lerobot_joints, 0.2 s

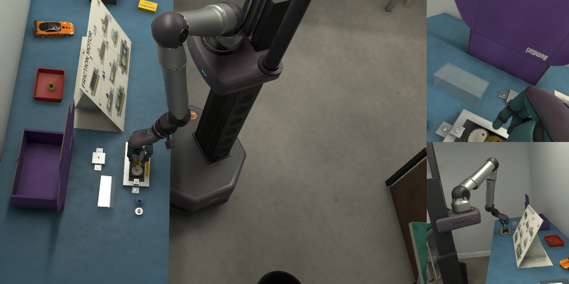R joints -22 60 19 119 47 -50 9, 437 230 73, 13 28 -95, 91 -41 1, 9, tips 15 30 124, 16 64 126, 6 43 74, -10 40 66, -21 39 59. Torso joints 831. Base. Camera 860 940 1730, -37 -36 -86, -88 43 20
{"j1.pos": -22.4, "j2.pos": 60.1, "j3.pos": 18.8, "j4.pos": 119.3, "j5.pos": 47.1, "j6.pos": -50.3, "j7.pos": 9.2, "grip.pos": 9, "thumb_x.pos": 15.3, "thumb_y.pos": 29.7, "thumb_z.pos": 124.1, "index_x.pos": 15.6, "index_y.pos": 64.2, "index_z.pos": 125.6, "middle_x.pos": 6.0, "middle_y.pos": 43.4, "middle_z.pos": 73.9, "ring_x.pos": -9.9, "ring_y.pos": 39.9, "ring_z.pos": 65.5, "little_x.pos": -21.1, "little_y.pos": 39.2, "little_z.pos": 59.3, "t1.pos": 830.8, "forward.pos": 0.0, "left.pos": 0.0, "turn_left.pos": 0.0}

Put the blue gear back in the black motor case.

{"j1.pos": -28.1, "j2.pos": 60.4, "j3.pos": 19.8, "j4.pos": 111.6, "j5.pos": 55.2, "j6.pos": -48.5, "j7.pos": 1.7, "grip.pos": 9, "thumb_x.pos": 15.3, "thumb_y.pos": 29.8, "thumb_z.pos": 124.1, "index_x.pos": 15.5, "index_y.pos": 64.0, "index_z.pos": 125.6, "middle_x.pos": 6.0, "middle_y.pos": 43.5, "middle_z.pos": 74.2, "ring_x.pos": -9.9, "ring_y.pos": 39.9, "ring_z.pos": 65.8, "little_x.pos": -21.5, "little_y.pos": 39.2, "little_z.pos": 58.8, "t1.pos": 830.7, "forward.pos": -0.2, "left.pos": 0.1, "turn_left.pos": 0.0}
